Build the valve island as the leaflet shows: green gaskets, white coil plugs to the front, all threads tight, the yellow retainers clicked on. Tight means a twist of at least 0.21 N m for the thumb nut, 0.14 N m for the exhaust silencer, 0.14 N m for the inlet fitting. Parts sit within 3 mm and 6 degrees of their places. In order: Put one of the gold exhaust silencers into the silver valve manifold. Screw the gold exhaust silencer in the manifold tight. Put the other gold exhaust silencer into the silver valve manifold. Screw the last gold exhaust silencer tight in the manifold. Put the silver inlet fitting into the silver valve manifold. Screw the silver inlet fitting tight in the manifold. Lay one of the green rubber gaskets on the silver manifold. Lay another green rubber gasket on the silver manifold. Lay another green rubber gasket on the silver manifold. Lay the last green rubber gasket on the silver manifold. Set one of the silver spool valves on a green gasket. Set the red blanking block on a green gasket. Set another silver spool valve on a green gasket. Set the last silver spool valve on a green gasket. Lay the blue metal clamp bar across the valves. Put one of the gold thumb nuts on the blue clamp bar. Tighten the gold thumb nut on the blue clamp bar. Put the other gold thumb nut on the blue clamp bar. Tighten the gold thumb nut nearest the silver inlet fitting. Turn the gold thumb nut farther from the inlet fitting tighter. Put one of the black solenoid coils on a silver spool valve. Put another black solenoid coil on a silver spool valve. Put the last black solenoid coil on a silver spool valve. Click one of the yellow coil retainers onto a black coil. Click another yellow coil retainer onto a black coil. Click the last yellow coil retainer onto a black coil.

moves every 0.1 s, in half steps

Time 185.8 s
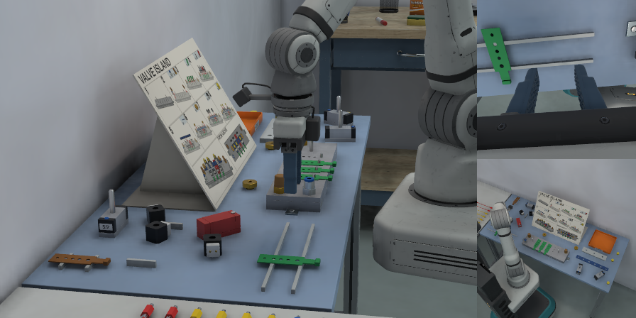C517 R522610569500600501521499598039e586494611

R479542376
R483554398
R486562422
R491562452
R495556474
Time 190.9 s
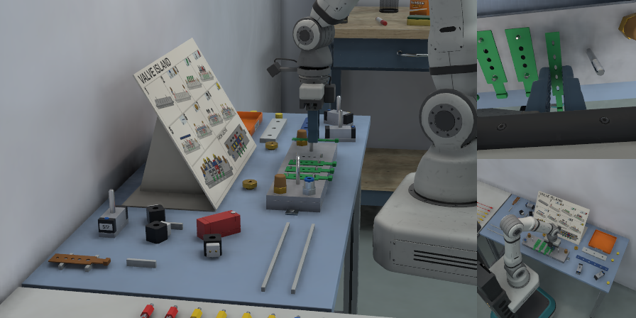C517 R541619668500600500521500598012e594493630

R501522504
hold
hold
R500510500
R498518501
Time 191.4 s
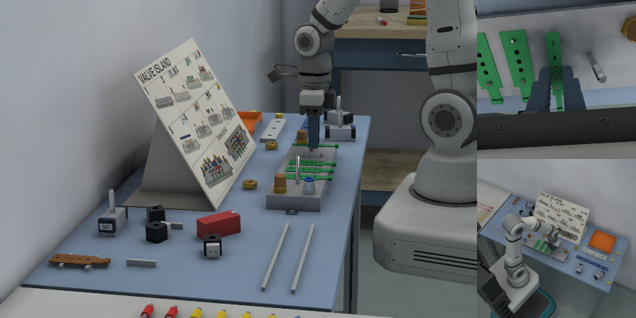C517 R541621668500600500521500598012e592493632

R498522501
R500516500
R500512500
R500508500
R500506500
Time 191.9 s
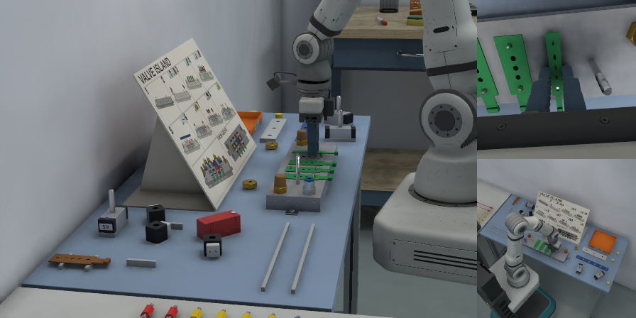C517 R541625668500600500521500598012e588494635

R502502499498500501516
R502502499
R502504499500500500500
hold
hold
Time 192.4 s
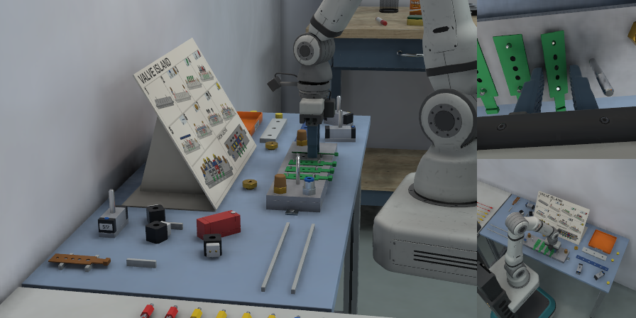C517 R541625668500600500521500598028e588494635

hold
hold
R500500500
R500502500
R500504500
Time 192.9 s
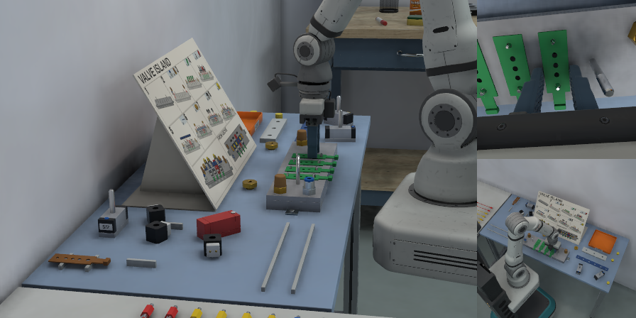C517 R541626668500600500521500598028e588494635

R500506500500500500507
hold
hold
hold
hold
hold
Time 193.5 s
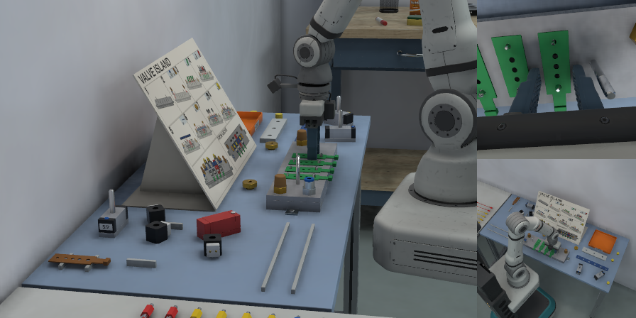C517 R541626668500600500521500598035e587494635

R500466500
R499432498500500500508
R498400494500502500500
R492394483500506500500
R475416447500520500500
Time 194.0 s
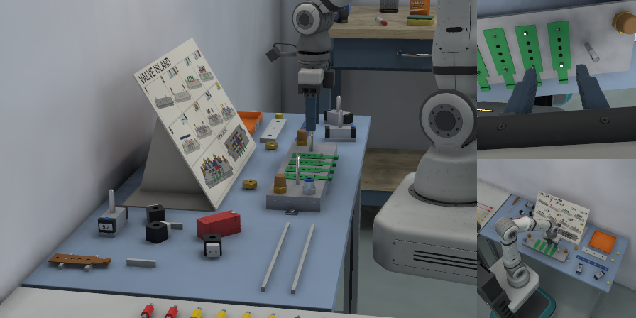C517 R540607666499600500524500597043e600492626

R457448407500534500500
R443478382499542498500
R438492379499544498500
R437500377498546501500
R431502379498546501500
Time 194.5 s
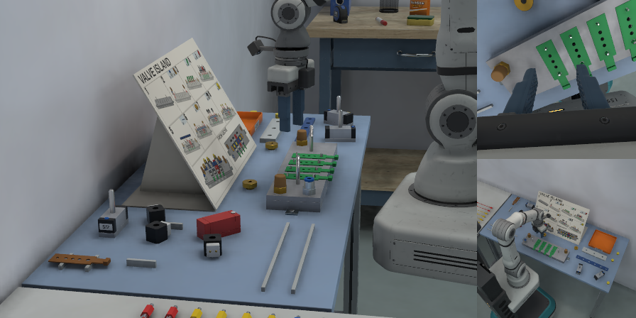C517 R525602637500600501557499582043e603492623

R428502382498546501500
R421502386498546501500
R413502392498546501500
R405502398498546501500
R396502409498546501500
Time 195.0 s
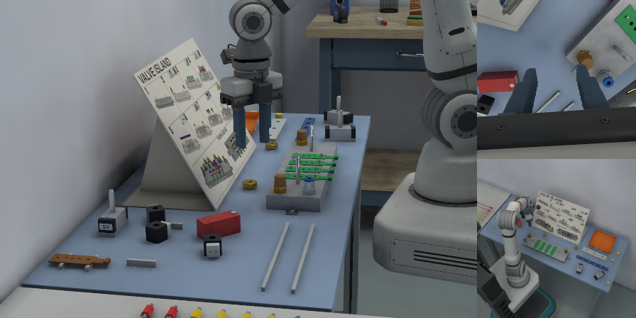C517 R504602610500600501585499553043e585494620

R389502416498546501500
R381504429498546501500
R374504440498546501500
R369504453498546501500
R367504463498546501500
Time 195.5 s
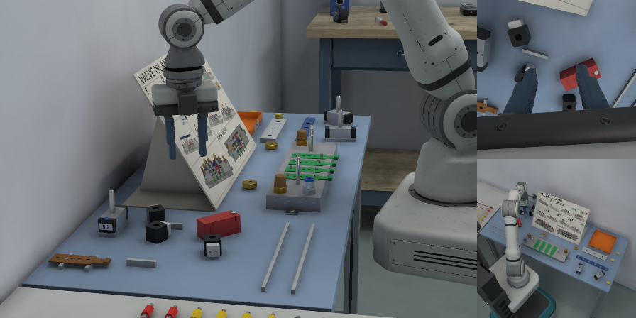C517 R474601594501600501599499516043e559503613

R367506470498544501500
R372510477500542503500
R387520483500538503500
R406528489500532503500
R432538494498522501500
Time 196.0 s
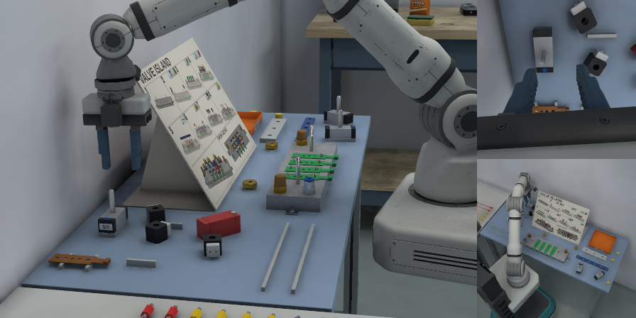C517 R446605589500600500599500484043e536521608

R458540497500514500500
R482528499
hold
hold
hold
